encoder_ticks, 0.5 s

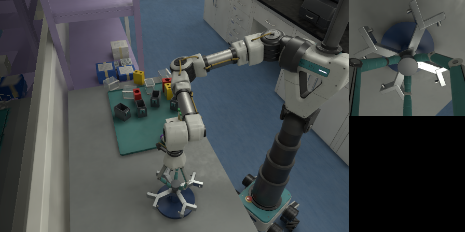R joints 72 38 -82 97 75 -89 -99, 600 -165 126, -1 1 -100, -92 39 1, 33, tips 0 -20 198, 20 10 199, -21 14 199. Torso joints 445. Base. Camera 1022 299 1054, -50 -56 -66, -75 66 1
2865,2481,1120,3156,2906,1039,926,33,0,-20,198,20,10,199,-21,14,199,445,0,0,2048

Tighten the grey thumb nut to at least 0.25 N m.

2815,2469,1188,3155,2869,1001,1714,42,0,17,182,-31,-14,171,25,-18,173,446,0,0,2048
